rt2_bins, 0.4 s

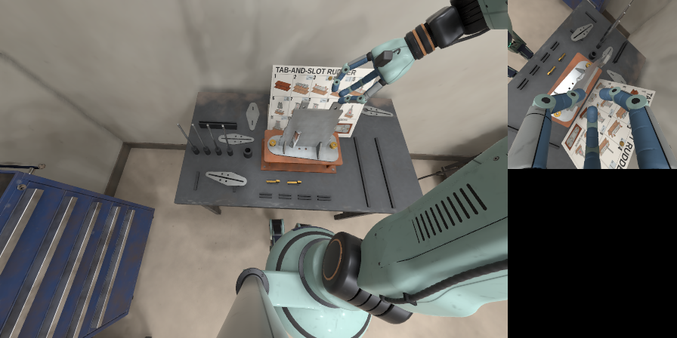R 412 -10 1141, -1 57 -82, 99 11 6, 25, tips 0 -21 146, 18 10 147, -18 10 147. Base. Camera 29 215 1500, 37 2 -93, 5 -100 0

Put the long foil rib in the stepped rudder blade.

0 128 128 128 128 128 128 210 128 128 128 128 128 128 128 128 128 138 80 128
